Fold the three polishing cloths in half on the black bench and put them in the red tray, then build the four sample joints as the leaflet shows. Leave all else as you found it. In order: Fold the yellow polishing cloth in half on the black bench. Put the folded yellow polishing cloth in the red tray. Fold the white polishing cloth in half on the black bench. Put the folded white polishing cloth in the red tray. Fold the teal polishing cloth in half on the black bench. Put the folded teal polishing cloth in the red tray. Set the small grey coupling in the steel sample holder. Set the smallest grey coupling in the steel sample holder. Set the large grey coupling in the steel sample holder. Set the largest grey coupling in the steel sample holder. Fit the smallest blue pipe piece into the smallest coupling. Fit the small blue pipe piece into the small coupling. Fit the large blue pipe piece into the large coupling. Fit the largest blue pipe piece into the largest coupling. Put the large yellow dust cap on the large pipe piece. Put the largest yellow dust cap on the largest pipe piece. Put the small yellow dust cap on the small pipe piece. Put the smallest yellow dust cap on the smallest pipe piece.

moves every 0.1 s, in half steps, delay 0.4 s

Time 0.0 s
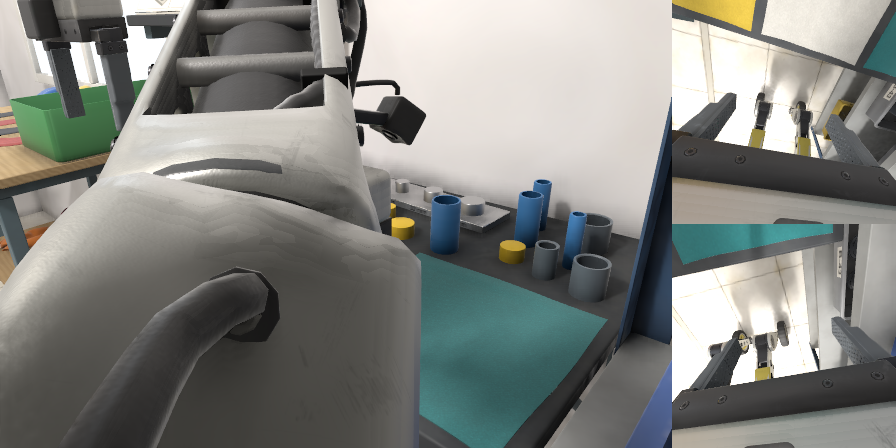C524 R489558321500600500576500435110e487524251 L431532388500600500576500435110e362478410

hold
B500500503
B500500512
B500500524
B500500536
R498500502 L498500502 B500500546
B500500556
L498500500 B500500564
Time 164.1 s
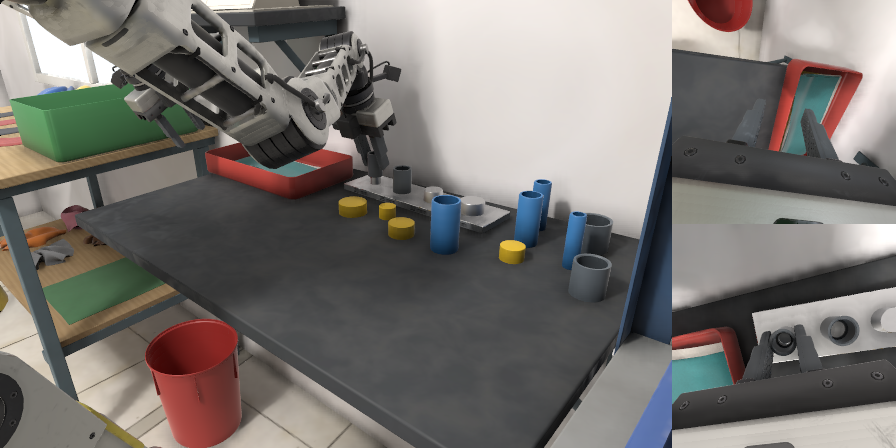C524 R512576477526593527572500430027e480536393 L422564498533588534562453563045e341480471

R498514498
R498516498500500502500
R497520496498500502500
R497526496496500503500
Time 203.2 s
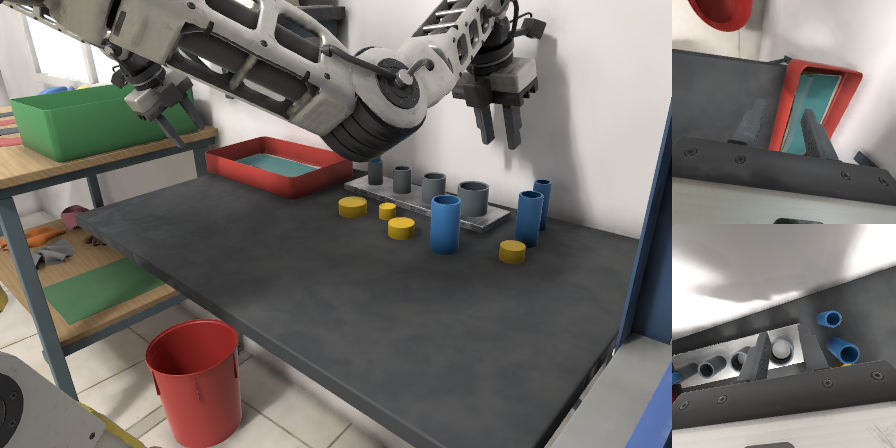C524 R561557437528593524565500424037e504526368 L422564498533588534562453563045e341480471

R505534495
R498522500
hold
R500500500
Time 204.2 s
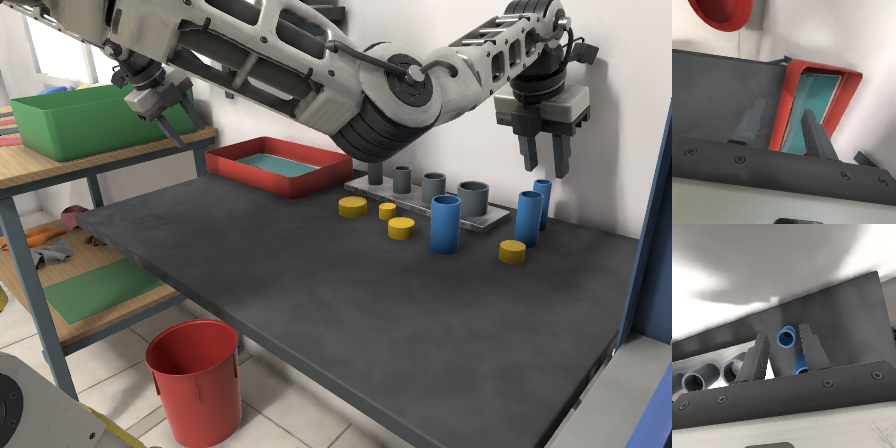C524 R571565429529593524564500423037e505526365 L422564498533588534562453563045e341480471

R500536500
R500536500
R500528500
R500520500
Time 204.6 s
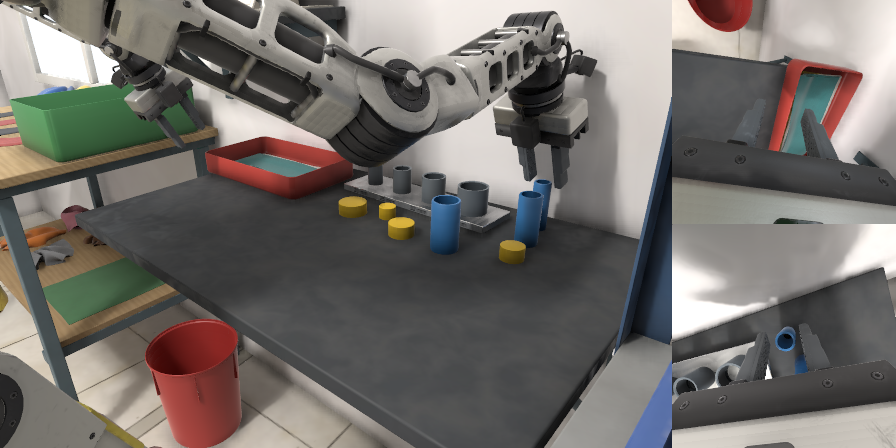C524 R571570429529593524564500423037e504527365 L422564498533588534562453563045e341480471

R500510500
hold
hold
R500500500500500500479
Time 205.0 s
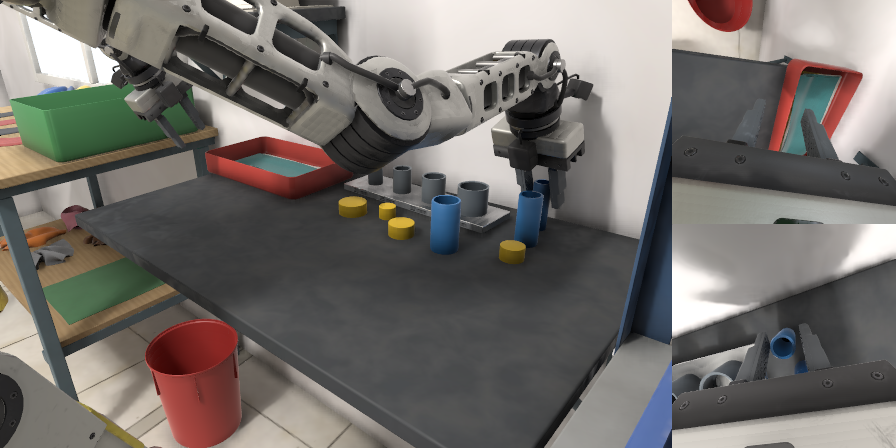C524 R571577429529593524564500423037e503529366 L422564498533588534562453563045e341480471

hold
hold
hold
hold
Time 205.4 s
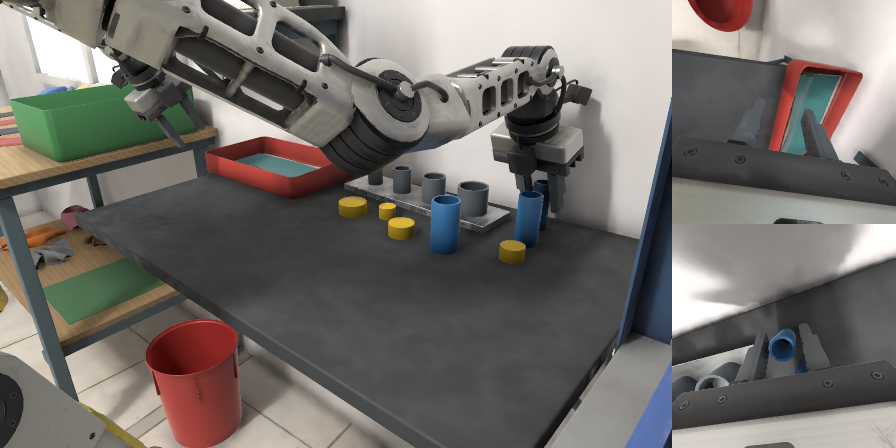C524 R571579429529593524564500423037e503529366 L422564498533588534562453563045e341480471

hold
R500478500
R500456500
R500446500
R500446500
R500448502
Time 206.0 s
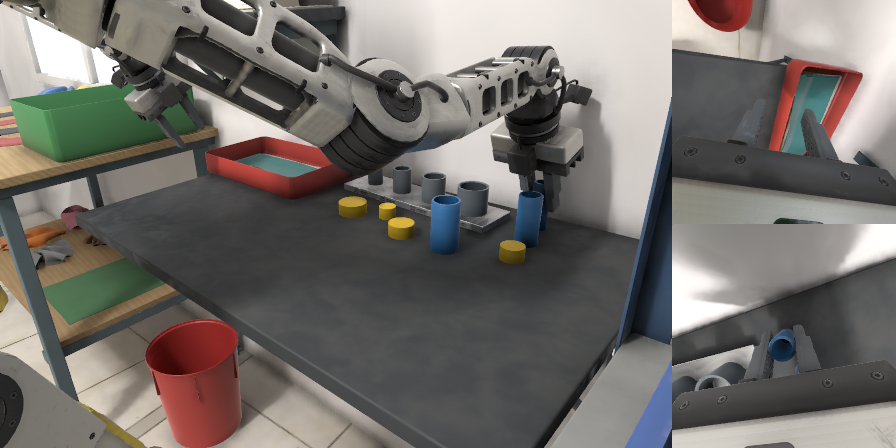C524 R571578429529593524564500423024e503529366 L422564498533588534562453563045e341480471

R498450502
R491462507
R478476518
R455490535500498500500
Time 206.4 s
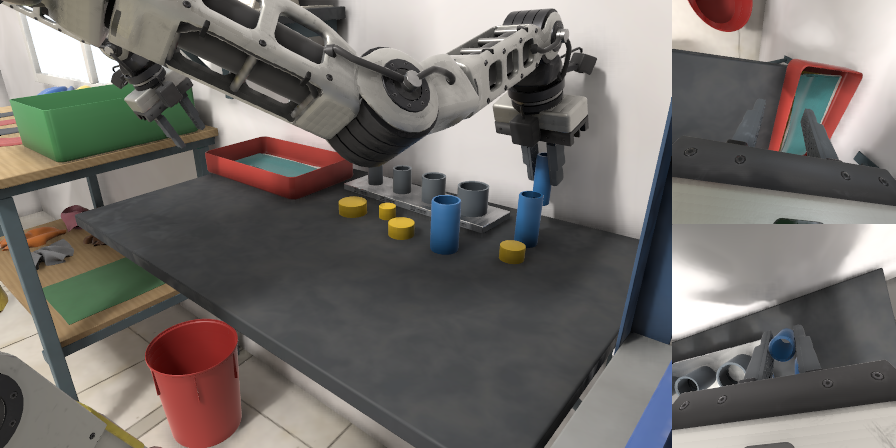C524 R571565429529593524564500423024e505526365 L422564498533588534562453563045e341480471

R433498553500494500500
R423502561500494500500
R421500563500496500500e482514525
R421500563500494500500
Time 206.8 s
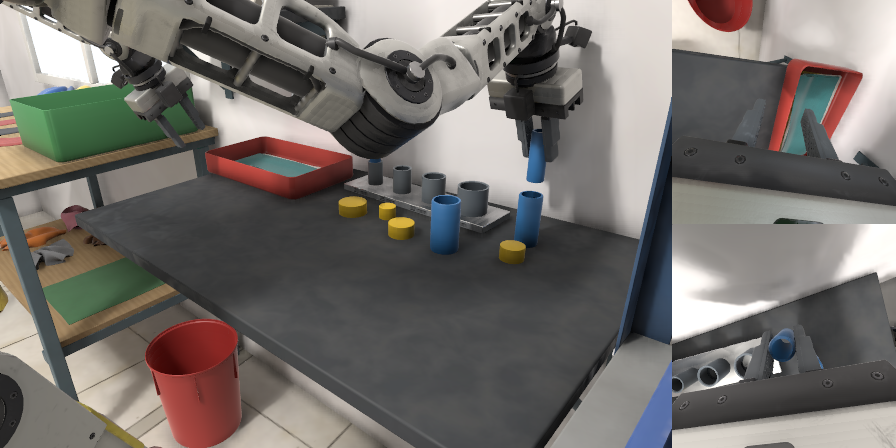C524 R568560432529593524564500423024e506525366 L422564498533588534562453563045e341480471

R423498563500494500500
R423500563500494500500
R421500563
R421500561500496502500
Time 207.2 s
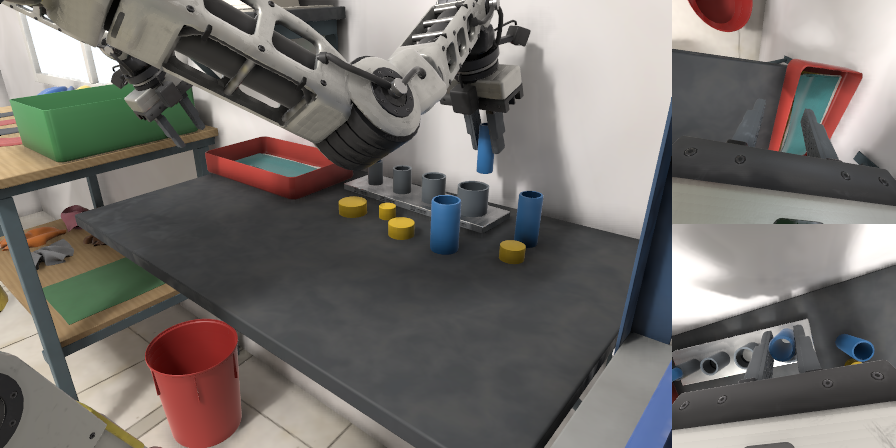C524 R551560445528593525567500426024e502529370 L422564498533588534562453563045e341480471

R426500558500494502500
R446508543
R470514525500498500500
R485516510
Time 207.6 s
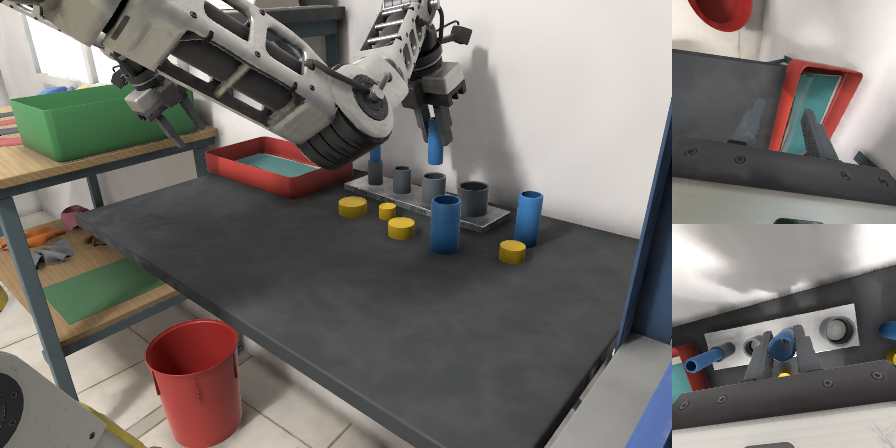C524 R534560458527593526570500428024e496532378 L422564498533588534562453563045e342480471

R496514503
R500508500
hold
R500500500
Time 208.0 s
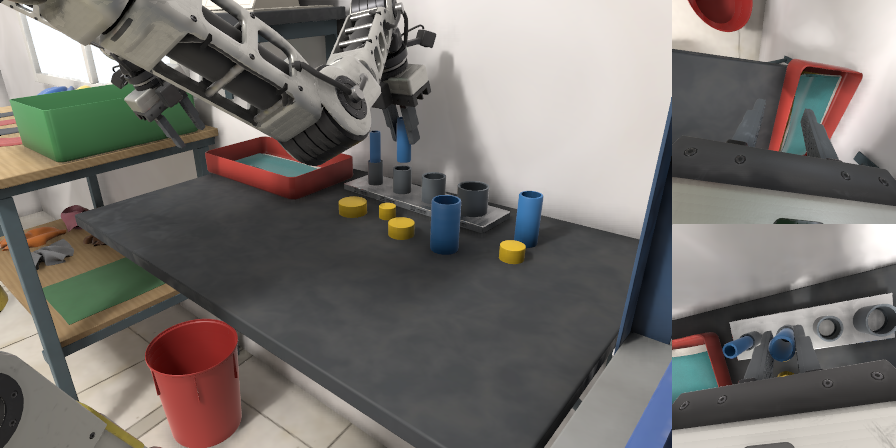C524 R524561466526593527572500430024e491532385 L422564498533588534562453563045e342480471

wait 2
R500506500
R500512500
R500516500
R500516500
R500516500
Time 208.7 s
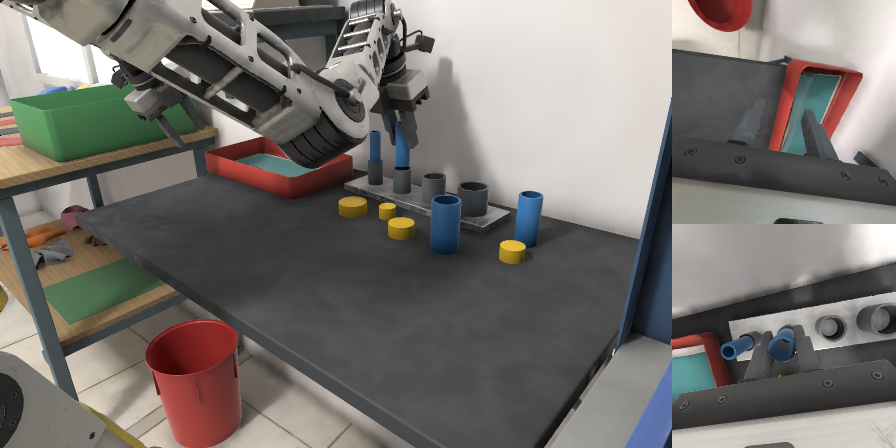C524 R524563466526593527572500430024e491533385 L422564498533588534562453563045e342480471

R500514500
R500514500
R500514500
R498516498
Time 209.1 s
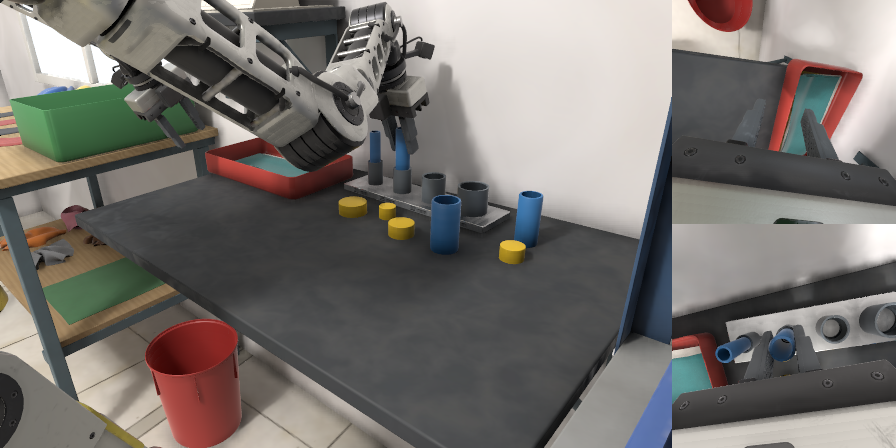C524 R524566466526593527572500430024e490534384 L422564498533588534562453563045e341480471

R498516498498500500500
R497520496
R497526494496500503500
R497528494
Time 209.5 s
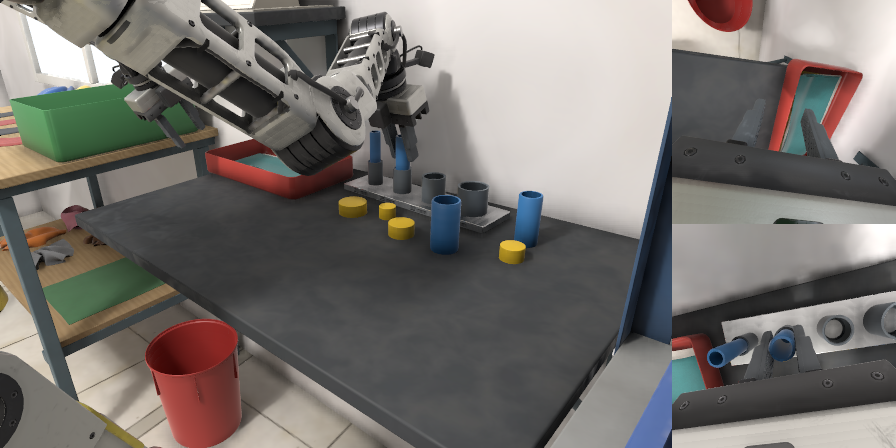C524 R524569466526593527572500430024e490535384 L422564498533588534562453563045e341480471

hold
hold
R497522496
R498514498496500503500
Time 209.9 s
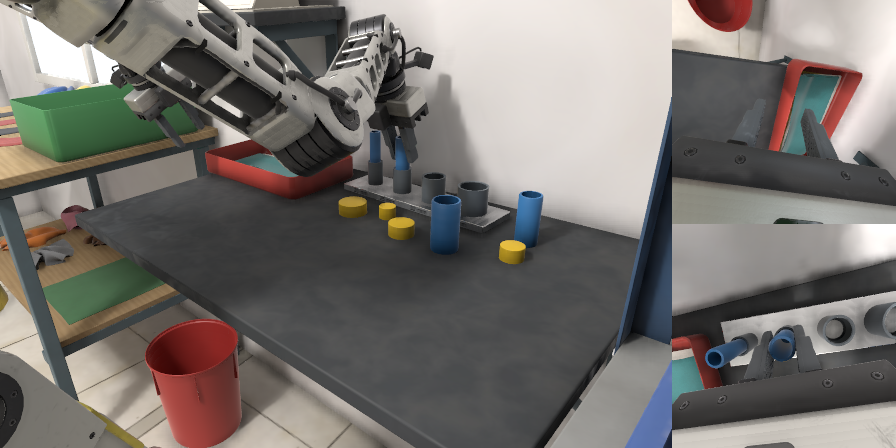C524 R524569466527592527572500430024e489535384 L421564498533588534562453563045e342480471

R500508498498500502500
R500502500500500500512
hold
R500500500
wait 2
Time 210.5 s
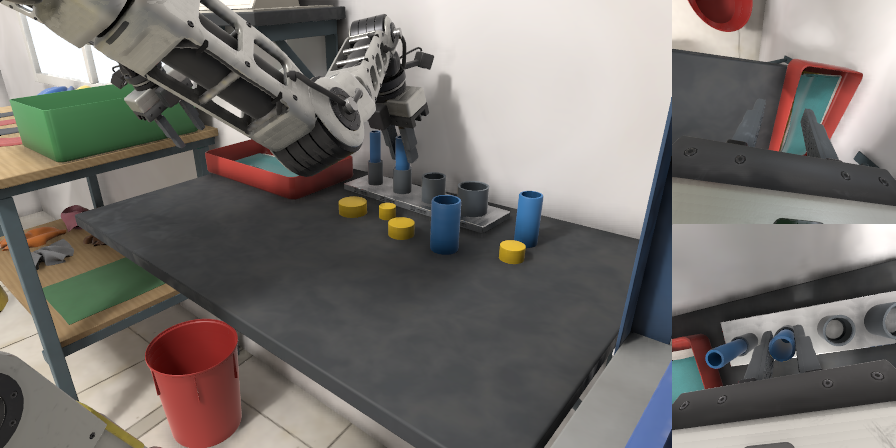C524 R524569466526593527572500430024e489535384 L422564498533588534562453563045e342480471

hold
R500476500
R500452500
R500440500
R502448498
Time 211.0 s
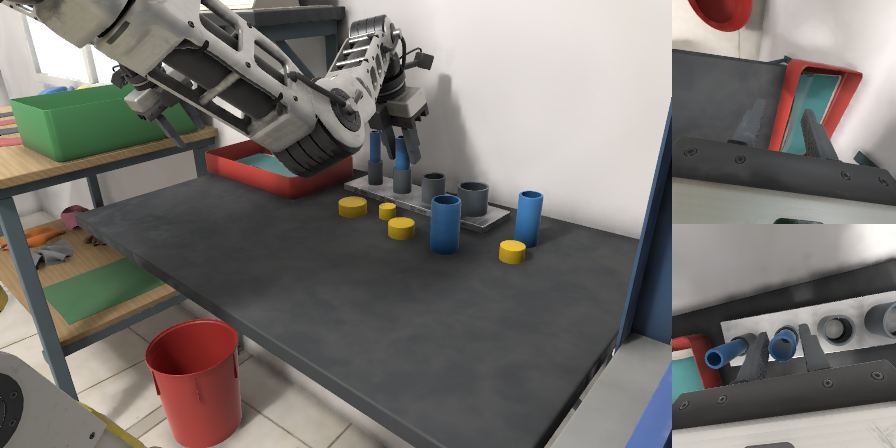C524 R524570466526593527572500430036e489535384 L422564498533588534562453563045e341480471

R512468486
R525490468
R542502447500502500500
R554502431500504500503
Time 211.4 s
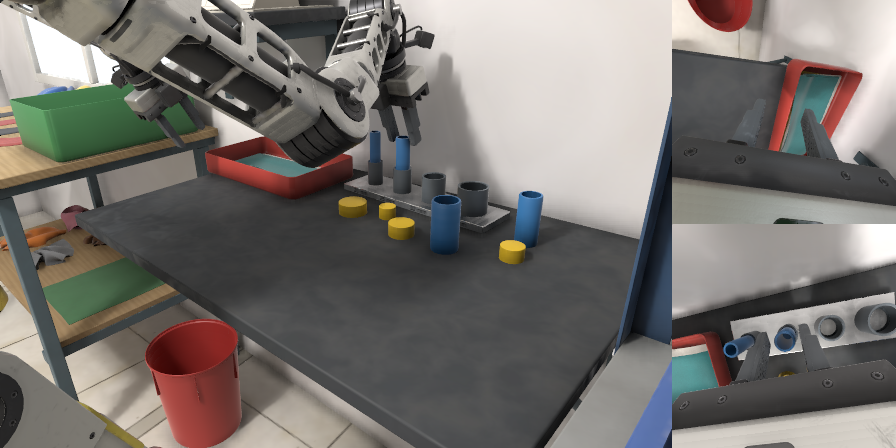C524 R524560466526593527572500430036e491533385 L422564498533588534562453563045e341480471

R559500424500506500500
R561500422500506500500
R561500422498506500500
R561500424498506500503
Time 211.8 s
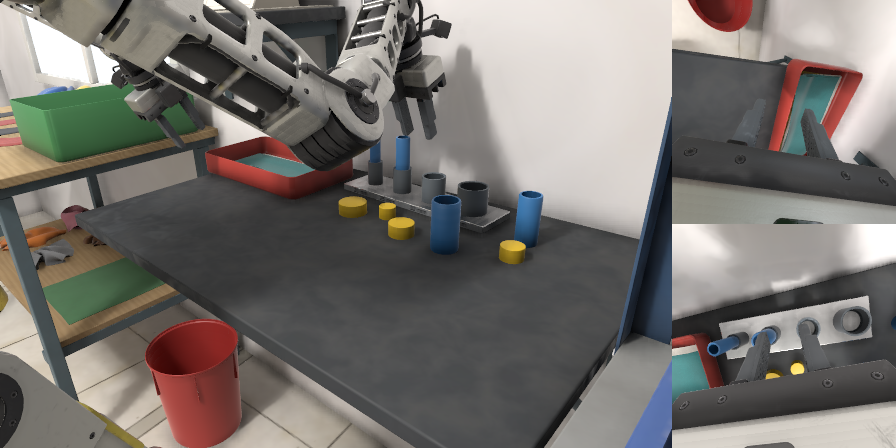C524 R530557458527593527571500429036e494533380 L422564498533588534562453563045e341480471

R559500424500506500500e523490440
R559502424500506500500
R561500422500504500500
R557502426500504500500
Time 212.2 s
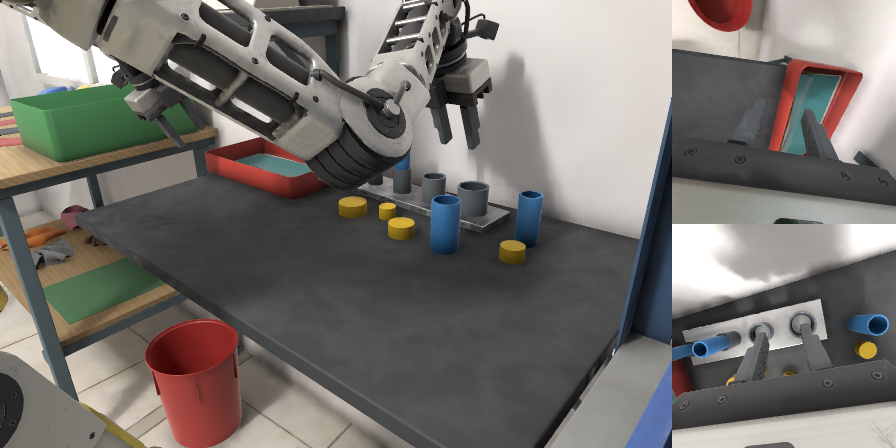C524 R544557441528593525568500426042e499533368 L422564498533588534562453563045e341480471

R545514440500504500500
R532528459
R519536479
R507534493
